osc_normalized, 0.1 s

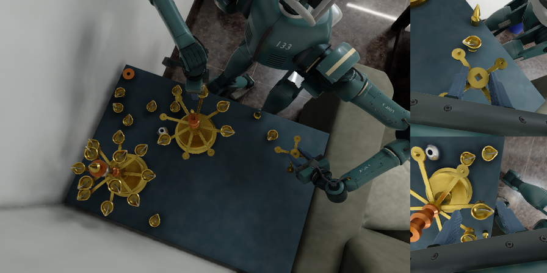R 381 -57 223, 0 1 -100, -73 -68 -1, 63. L 248 349 76, -18 -74 -65, -97 23 0, 36. Base. Camera 596 225 1120, -13 -15 -98, -74 68 0

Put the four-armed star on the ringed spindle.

[0.122, -0.103, 0.010, -0.007, -0.002, 0.283, -0.14, 0.057, -0.086, 0.122, 0.000, 0.000, 0.000, 1.00, 0.000, 0.000, 0.000]
